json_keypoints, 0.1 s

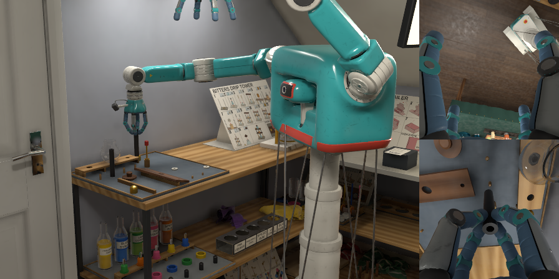R 549 -463 1021, 0 0 -100, -38 -92 0, 11, tips 0 -11 123, 13 0 123, 0 13 123, -12 0 122. L 504 240 1465, 0 0 -100, 0 -100 0, 126, tips 0 73 123, 73 0 123, 0 -73 123, -73 0 123. Base. Camera 948 1575 1493, -31 -92 -24, -95 32 0
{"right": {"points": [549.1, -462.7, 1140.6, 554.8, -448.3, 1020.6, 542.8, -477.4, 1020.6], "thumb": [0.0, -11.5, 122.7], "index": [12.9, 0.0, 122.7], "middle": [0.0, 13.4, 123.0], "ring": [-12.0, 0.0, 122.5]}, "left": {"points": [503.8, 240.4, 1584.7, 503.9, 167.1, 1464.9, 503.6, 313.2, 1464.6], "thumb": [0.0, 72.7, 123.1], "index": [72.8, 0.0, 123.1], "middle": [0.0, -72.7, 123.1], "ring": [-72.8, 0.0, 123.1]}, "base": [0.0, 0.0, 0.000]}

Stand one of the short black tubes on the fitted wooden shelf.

{"right": {"points": [527.4, -459.2, 1184.0, 530.6, -450.0, 1064.0, 522.9, -468.5, 1064.1], "thumb": [0.0, -0.1, 116.3], "index": [-4.5, 0.0, 112.9], "middle": [0.0, -4.1, 113.1], "ring": [3.9, 0.0, 113.1]}, "left": {"points": [503.6, 240.3, 1584.8, 503.6, 167.0, 1464.9, 503.3, 313.1, 1464.6], "middle": [0.0, -72.8, 123.1]}, "base": [0.2, 0.0, -0.001]}
